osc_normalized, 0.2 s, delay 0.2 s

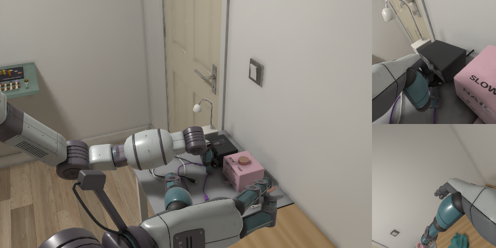R 628 -307 612, 30 92 -26, 95 -31 2, 119, tips 21 -14 152, 30 130 154, 6 130 155. L 756 535 0, 22 -2 -98, -6 -100 1, 12, tips 24 -35 133, 26 -81 135, 9 -54 93. Base. Camera 541 -753 994, 8 85 -51, 99 -10 -1

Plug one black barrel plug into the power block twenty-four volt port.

[0.000, 0.000, 0.000, 0.000, 0.000, 0.000, -1.00, 0.000, 0.000, 0.000, 0.000, 0.000, 0.000, 0.000, 0.000, 0.000, -0.020, 0.000, -0.005, 0.004, -0.001, -0.004, 0.80, 0.000, 0.000, 0.000, 0.000, 0.000, 0.000, 0.000, 0.000, 0.000, 0.000, 0.000, 0.000]
